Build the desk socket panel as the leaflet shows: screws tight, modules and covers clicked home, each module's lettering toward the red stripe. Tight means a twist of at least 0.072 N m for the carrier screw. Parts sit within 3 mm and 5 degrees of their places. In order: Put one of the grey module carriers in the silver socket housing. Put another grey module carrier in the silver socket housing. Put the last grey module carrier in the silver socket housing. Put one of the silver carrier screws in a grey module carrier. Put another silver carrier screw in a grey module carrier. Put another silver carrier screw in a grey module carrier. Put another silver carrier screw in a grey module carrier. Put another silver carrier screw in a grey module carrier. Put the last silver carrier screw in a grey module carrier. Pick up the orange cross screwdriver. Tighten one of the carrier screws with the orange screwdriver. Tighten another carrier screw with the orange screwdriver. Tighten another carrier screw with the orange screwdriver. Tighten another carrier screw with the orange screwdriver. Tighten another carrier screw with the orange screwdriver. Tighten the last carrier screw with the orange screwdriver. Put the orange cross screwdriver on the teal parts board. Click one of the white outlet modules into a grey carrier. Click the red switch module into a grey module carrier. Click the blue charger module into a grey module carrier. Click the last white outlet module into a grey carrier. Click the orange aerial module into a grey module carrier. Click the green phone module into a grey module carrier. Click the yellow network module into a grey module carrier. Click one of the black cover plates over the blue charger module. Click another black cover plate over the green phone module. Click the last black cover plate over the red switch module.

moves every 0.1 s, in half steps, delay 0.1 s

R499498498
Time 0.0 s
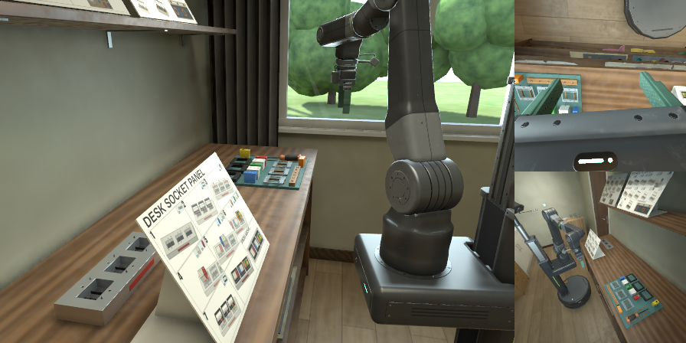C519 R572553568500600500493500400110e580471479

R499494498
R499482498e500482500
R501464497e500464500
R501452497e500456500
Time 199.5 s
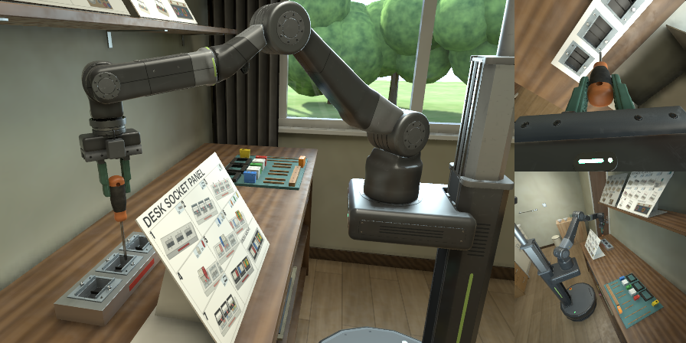C519 R426576441500600500576500564031e513493462

R502496503
hold
hold
hold
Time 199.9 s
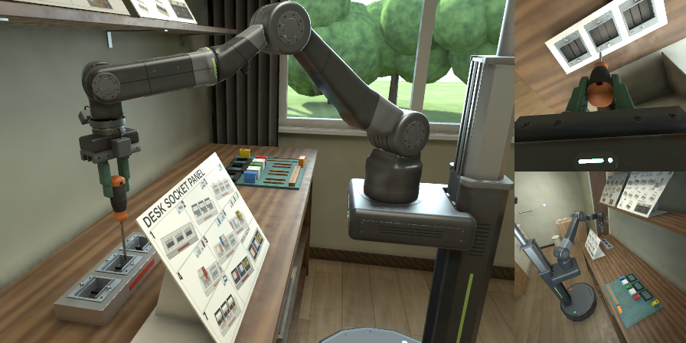C519 R426576441500600500556500583031e513493462

hold
B500505500
R503498500500498500500 B500517500
B500532500
B500540500
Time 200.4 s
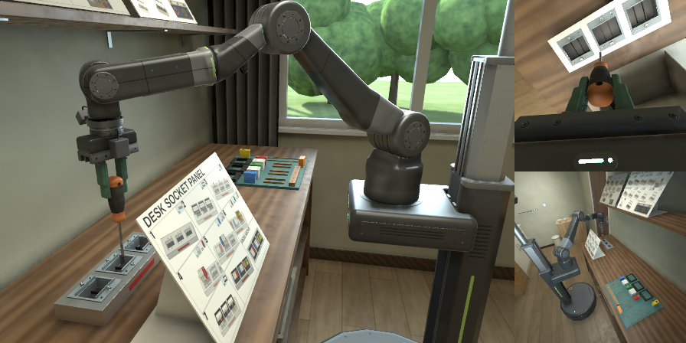C519 R425576437500600500555500584031e512493460

B500537500
R502496503 B500524500
hold
hold
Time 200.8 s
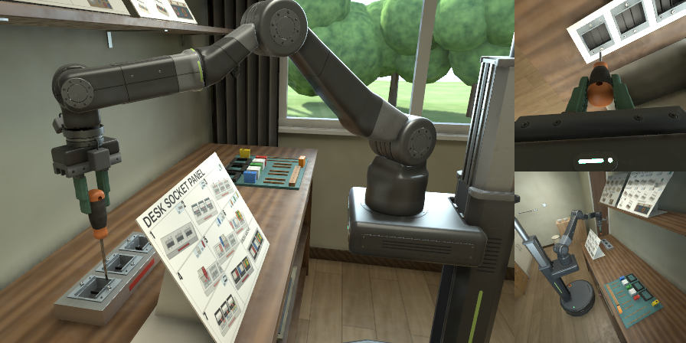C519 R422577422500600501555499584031e509493445

hold
hold
R504500495500500500500
hold
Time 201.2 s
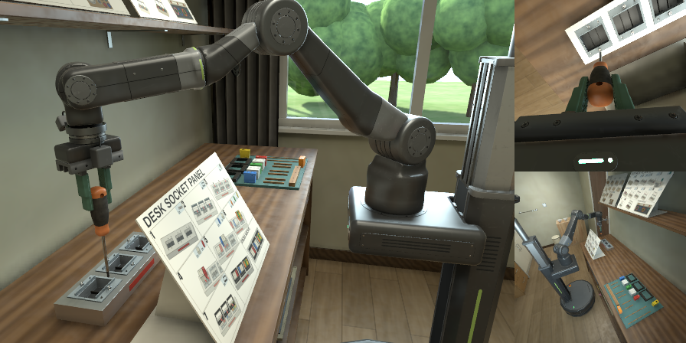C519 R422576423500600500555500584031e509493445

R502498503
hold
hold
hold
R501510502
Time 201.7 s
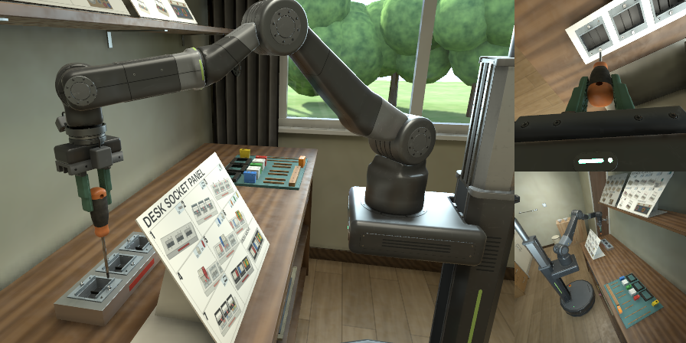C519 R422576423500600500555500584031e509493445

R501520502
R501520502
R503512500
R504508502
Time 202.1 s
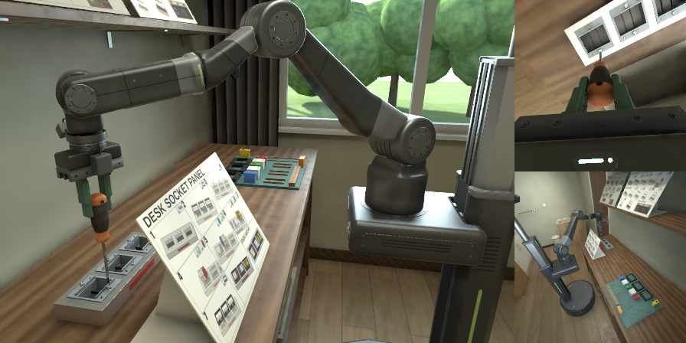C519 R422580423500600500555500584031e509494445

R502508503500508500500
R501506502500550500500
R501504502500594500500
R501502502500612500500
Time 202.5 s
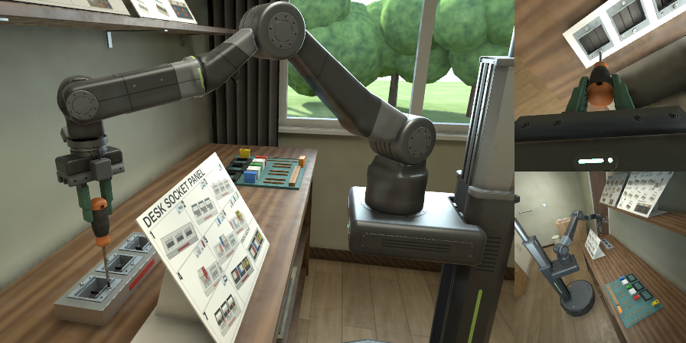C519 R422582423500600500568500574031e508495445

R501502502500616500500
R501502502500618500500
R501502502500618500500
R501504502500618500500
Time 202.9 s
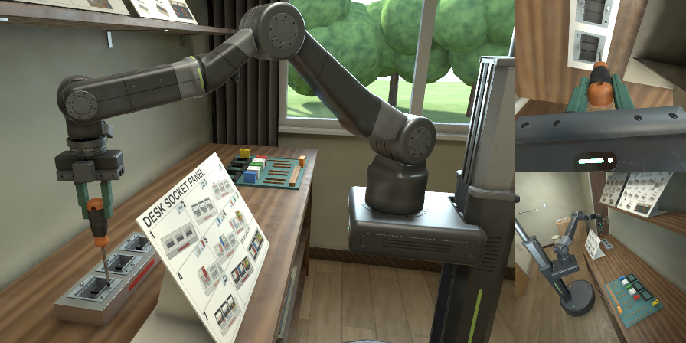C519 R422582423500600500600500496031e508495445

R502502503500616500500
R502500503500616500500
R502500503498618501500
R502500503500618500500
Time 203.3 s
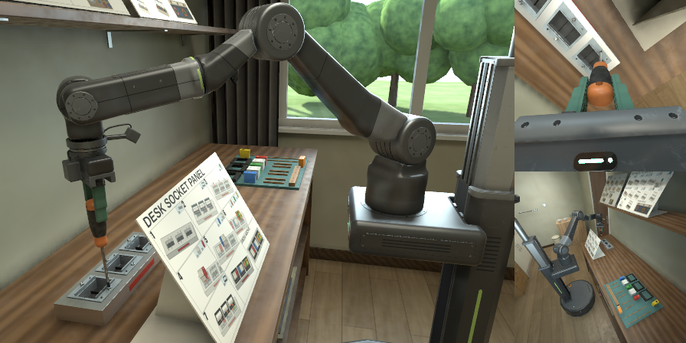C519 R422582424500600500560500420031e508495445

R504500502500616500500
R504500502500616500500
R504500502498616501500
R504500502498616501500
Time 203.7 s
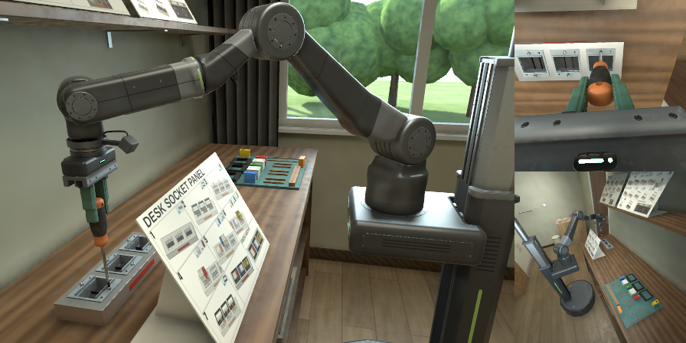C519 R422582424500600500475500403031e508495445

R504500502500618500500
R503500500499618498500
R504500502500616500500
R504500502498616501500
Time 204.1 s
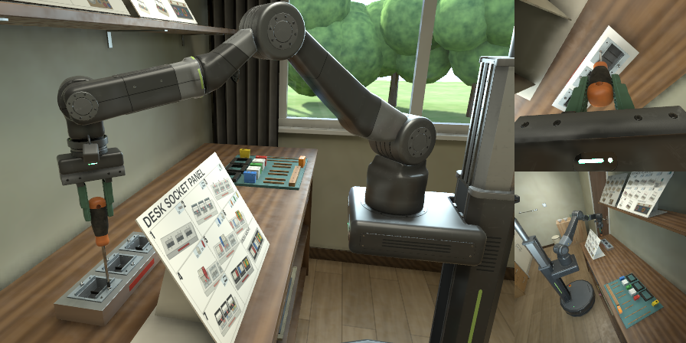C519 R422582424500600500409500458031e508495445

R503500500500616500500
R503500500500618500500
R504500499500610500500
R503500500500568500500
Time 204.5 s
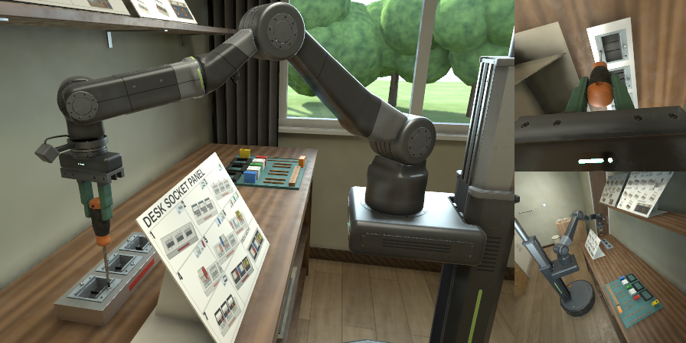C519 R422582424500600500410500544031e508495445

hold
hold
R504500502
hold
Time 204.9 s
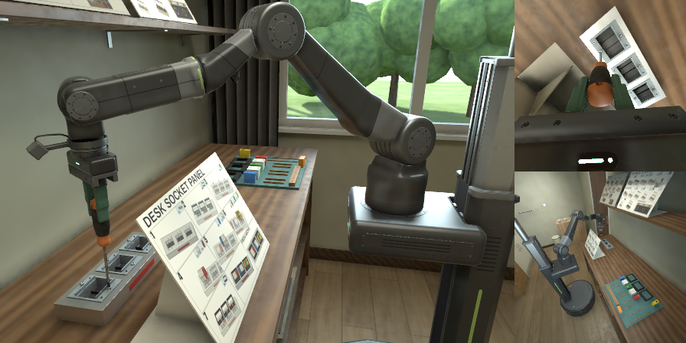C519 R422582424500600500428500569031e508495445

hold
R502494503500500500500
R502490503500492500500
R502488503500450500500
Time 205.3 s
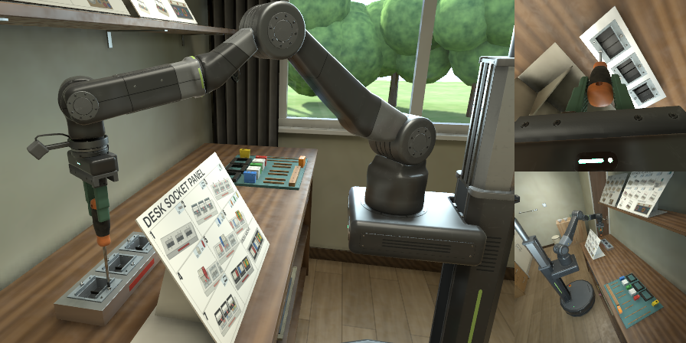C519 R422582424500600500427500569031e508494445

R501492502500406500500
R501496502500386500500
R501498502498384501500
R501498502498384501500
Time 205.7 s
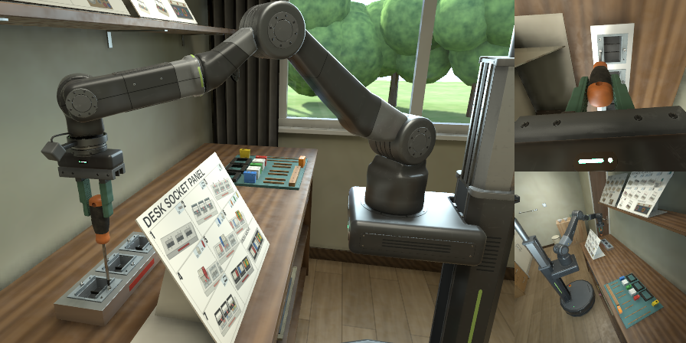C519 R422581424500600500400500506031e508494445

R501496502500384500500
R501498502500384500500
R503498500500384500500
R503496500500382500500
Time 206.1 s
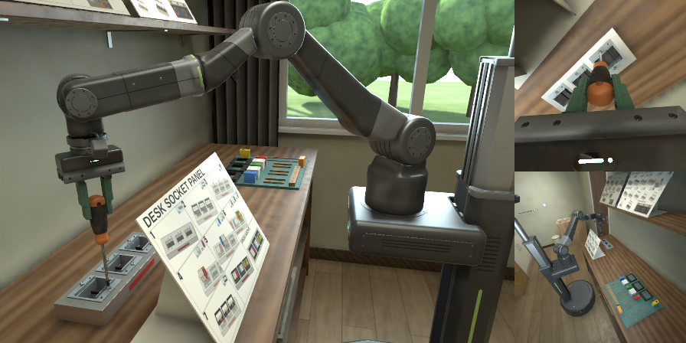C519 R422581424500600500432500427031e508494445

R502496499500382500500
R500498500500384500500
R501498502500384500500
R504498502501384502500
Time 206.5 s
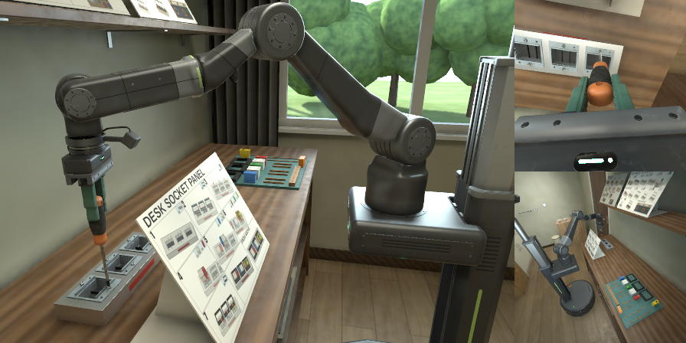C519 R422581423500600500514500401031e508495445

R504496502500384503500
R504496499500382500500
R503498500500382500500
R503498500500384500500
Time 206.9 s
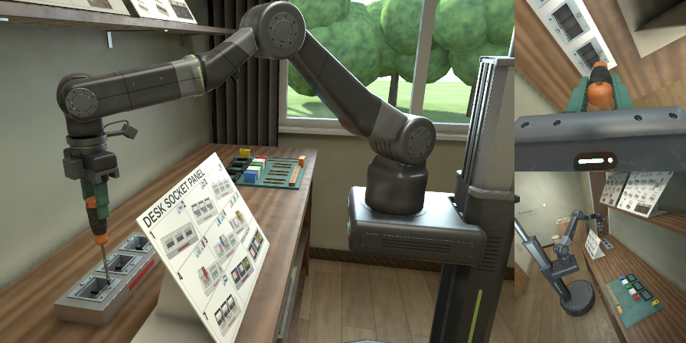C519 R422581423500600500586500449031e508494445

R504496502500384500500
R503496500500384500500
R503498500500384500500
R504498502500382500500
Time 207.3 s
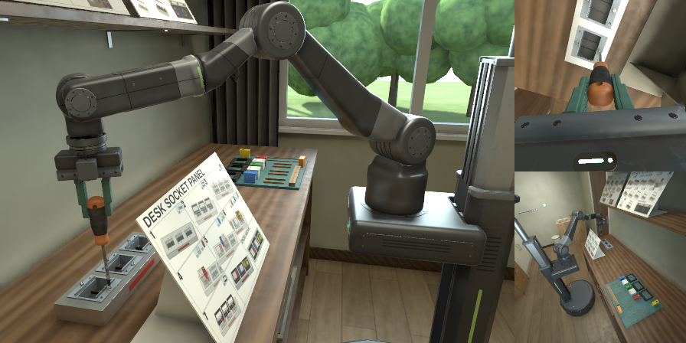C519 R422581423500600500594500534031e508495445

R505498504498390501500
R504504502498432501500
R501508502500484500500
R501508502500546500500
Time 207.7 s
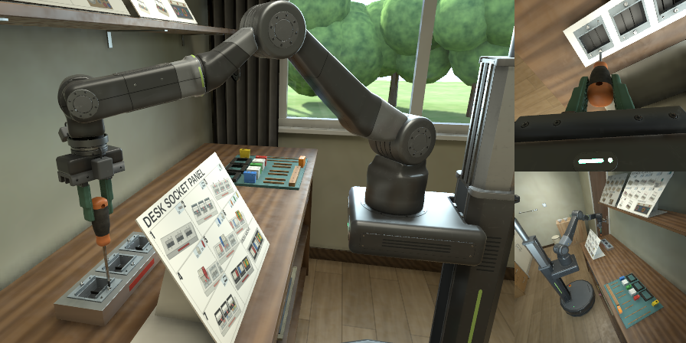C519 R422582423500600500556500583031e508494445

R503502500500594500500
R501502502500614500500
R501502502500618500500
R501502502500618500500
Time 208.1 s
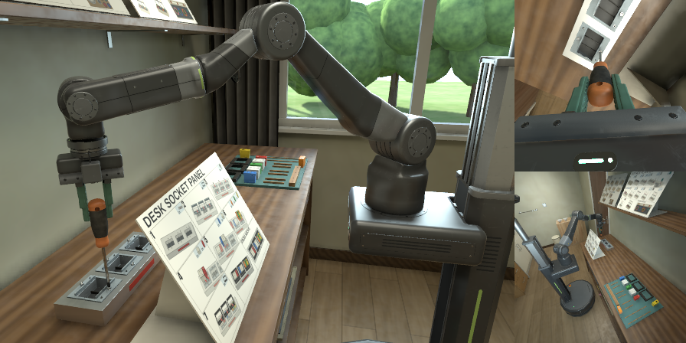C519 R422582423500600500596500529031e508495445

R501502502500618500500
R501502502499620498500
R502502503497620500500
R502502503498618501500
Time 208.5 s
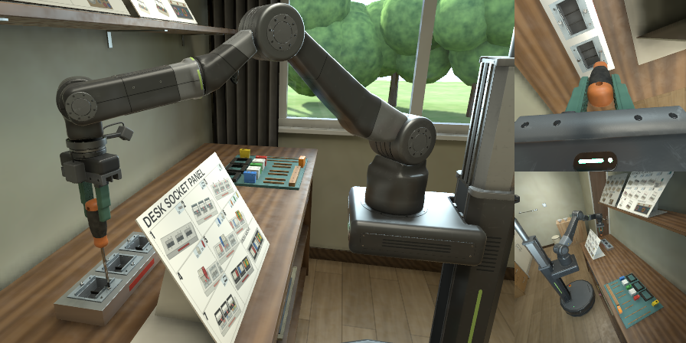C519 R422582423500600500583500444031e508495445

R504502502500618500500
R501502502499620498500
R502502503497620500500
R504502502498618501500
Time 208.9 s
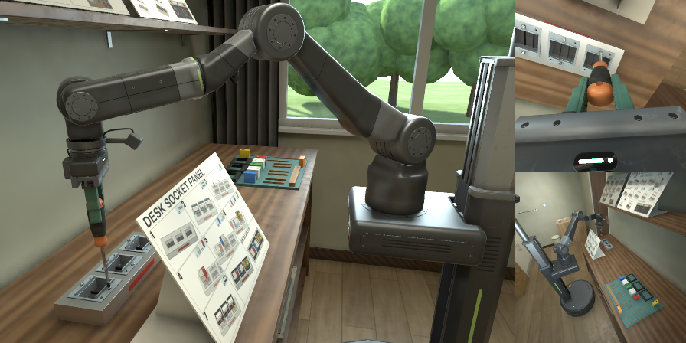C519 R422582424500600500497500400031e508495445

R504502502500618500500
R503502500500618500500
R504502502498620501500
R504502502498620501500
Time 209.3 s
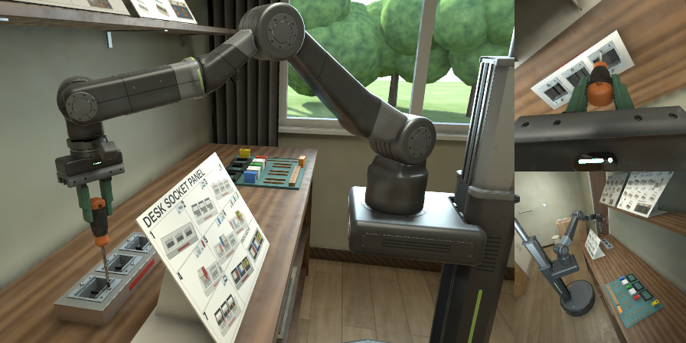C519 R422582424500600501428500430031e508495445

R504502502498618501500
R503502500498618501500
R503502500498618501500
R503500500500618500500
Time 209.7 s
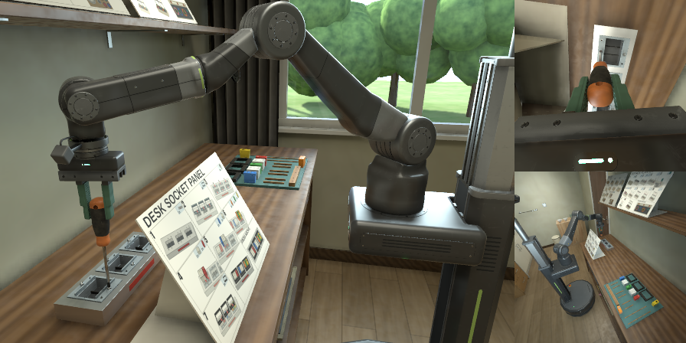C519 R422582424500600500401500512031e508495445

R503500500500612500500
R503500500498570501500
R504500502498526501500
hold
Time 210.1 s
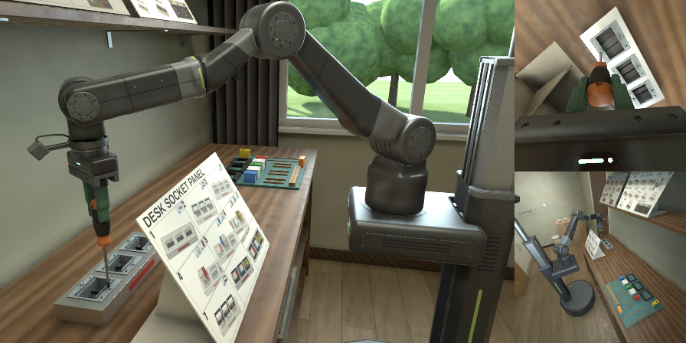C519 R423582424500600500427500569031e508494445

hold
R501494502
R501490502500492500500
R501490502500450500500
R501492502500406500500
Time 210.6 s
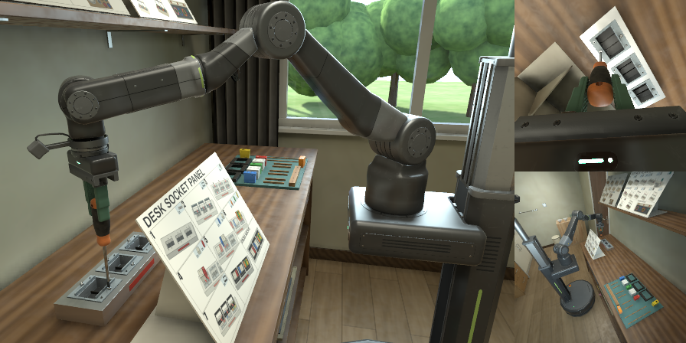C519 R422582424500600500426500567031e508494445

R501496502500388500500
R501498502498384501500
R501498502498384501500
R501496502500384500500
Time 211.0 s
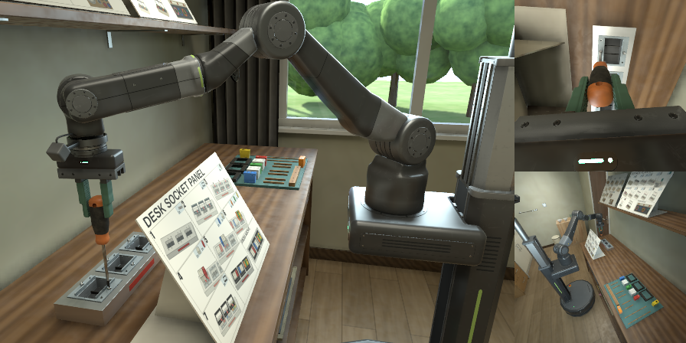C519 R422581424500600499401500484031e508494445

R501496502501384502500
R501498502501382502500
R503496500500382500500
R503498500500384500500
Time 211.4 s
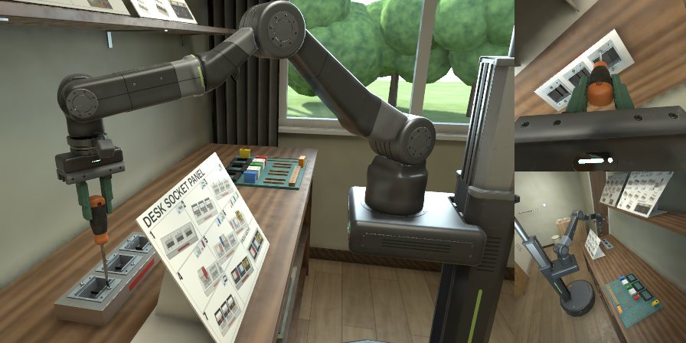C519 R422581424500600500441500419031e508494445

R501498502500384500500
R501496502500384500500
R502496499500384500500
R504498499501382502500
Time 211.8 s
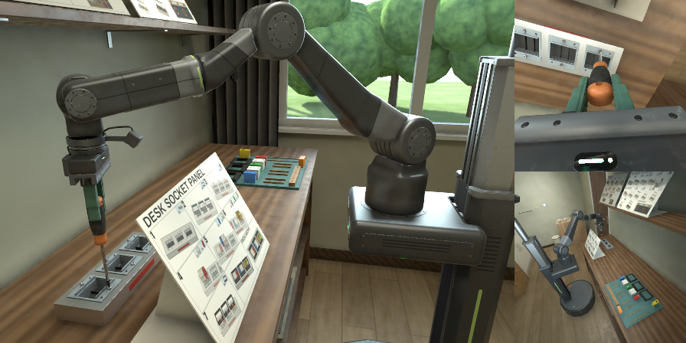C519 R422581424500600500525500403031e508495445

R504498499501382502500
R503496500500384500500
R504498502500384500500
R504498502500384500500
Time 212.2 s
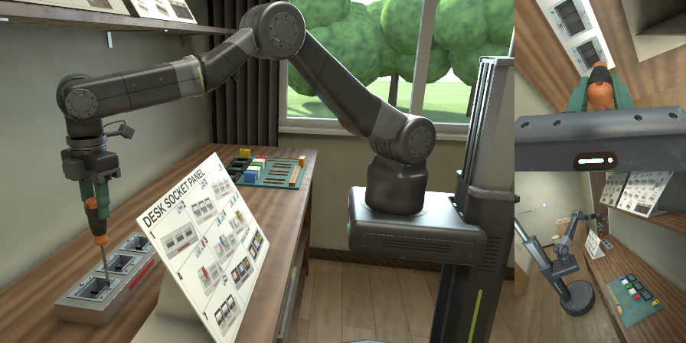C519 R422581423500600500591500458031e508495445

R504496502500382500500
R504498502500382500500
R504498502500384500500
R504498502498392501500
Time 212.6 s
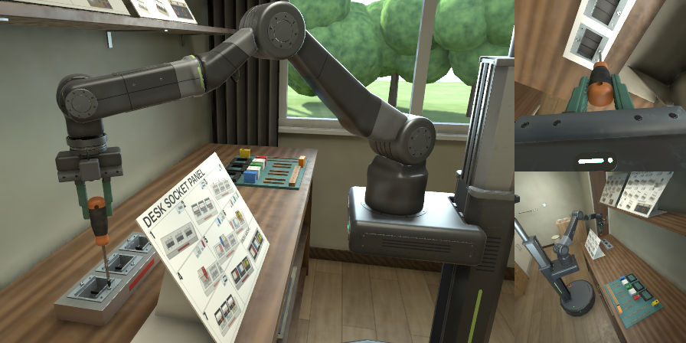C519 R422581423500600500590500545031e508495445

R504502502498432501500
R501508502500484500500
R501508502500546500500
R503504500500594500500
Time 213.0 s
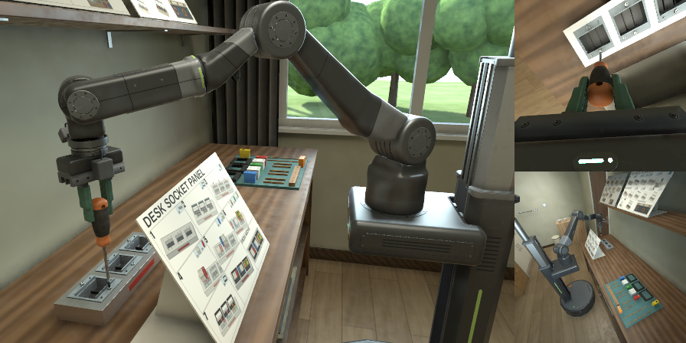C519 R422582423500600500557500582031e508495445

R503502500500614500500
R501502502499618498500
R501502502499618498500
R501502502499618498500
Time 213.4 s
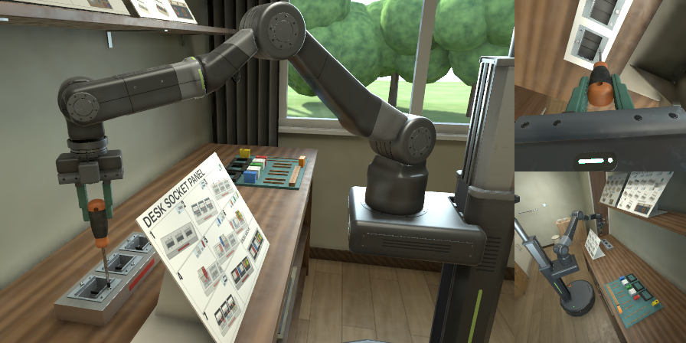C519 R422582423500600500600500507031e508495445

R501502502500618500500
R502502503500618500500
R502502503498618501500
R502502503497618500500
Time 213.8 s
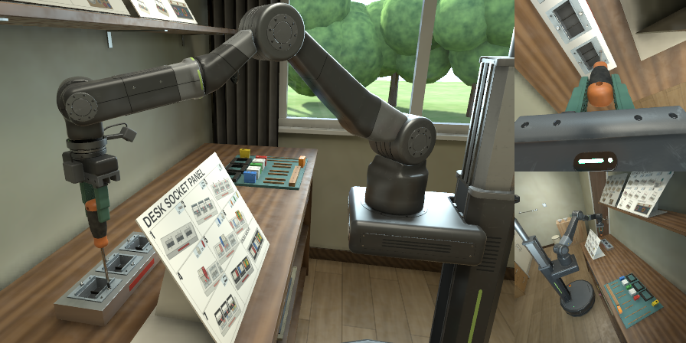C519 R422582423500600500576500435031e508495445

R501502502499618498500
R503502500500618500500
R504502502498618501500
R504502502498618501500
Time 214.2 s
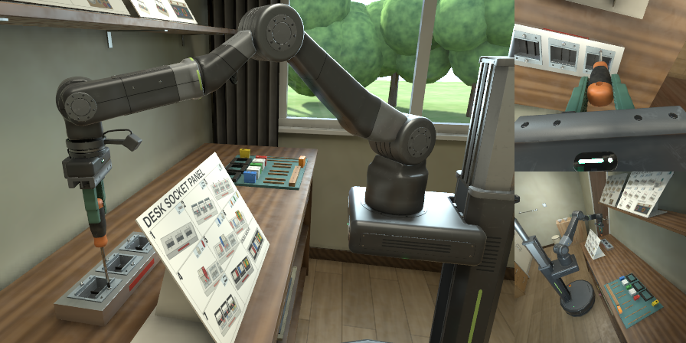C519 R422582424500600501498501400031e508495445

R502502503497618500500
R503502500498618501500
R504502502498618501500
R503502500500618500500
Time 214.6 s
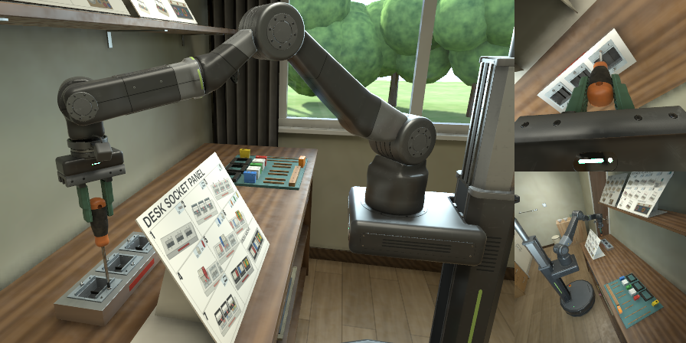C519 R422583424500600500421500439031e508495445

R503502500498620501500
R503502500498620501500
R503500500498618501500
R503500500500610500500
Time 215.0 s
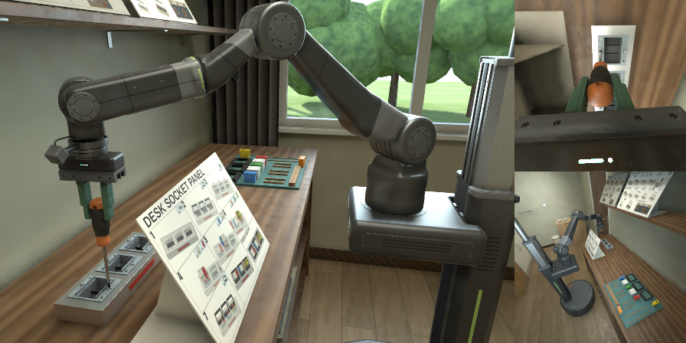C519 R422583424500600500403500523031e508495445

R503500500500568500500
R504500502498524501500
hold
hold
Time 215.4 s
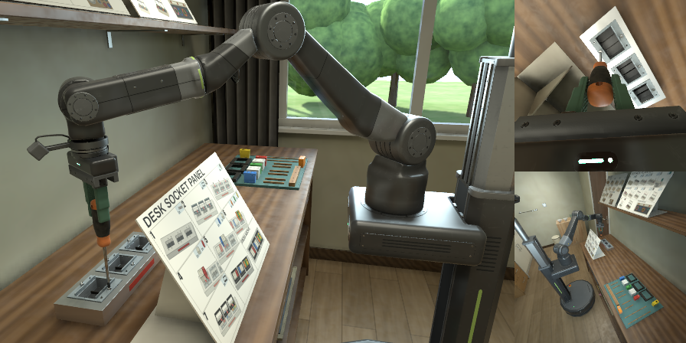C519 R422583424500600500427500569031e508494445

R501494502500500500500
R503490500500492500500
R501488502500450500500
R501492502501406502500
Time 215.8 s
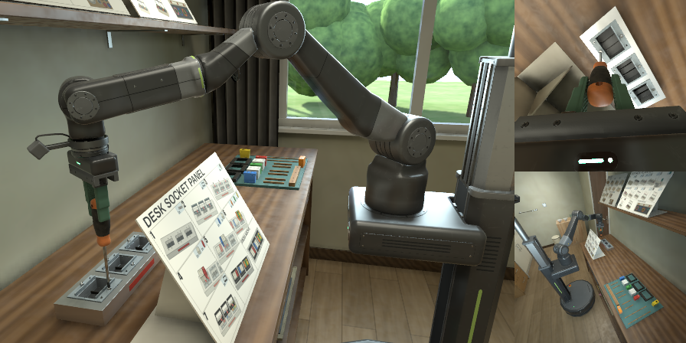C519 R422582424500600500426500567031e508494445

R501498502501388502500
R501498502500384500500
R501498502500384500500
R501498502500384500500
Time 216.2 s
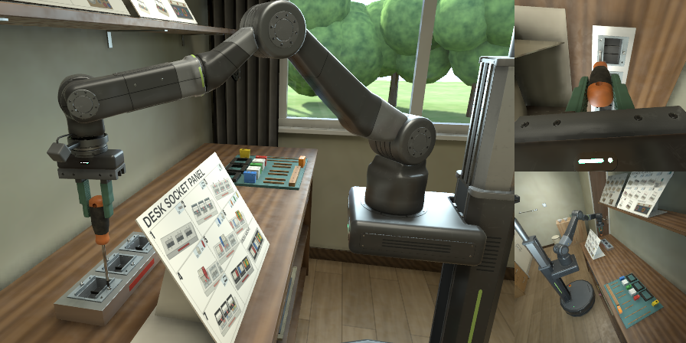C519 R422581424500600500400500495031e508494445

R501496502500384500500
R501496502500384500500
R501496502500382500500
R503498500500382500500
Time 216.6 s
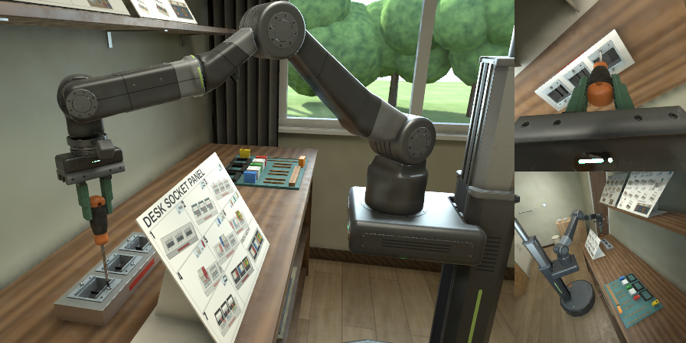C519 R422581424500600500440500420031e508494445

R503498500500384500500
R503498500500384500500
R502496499500384500500
R503496500500384500500
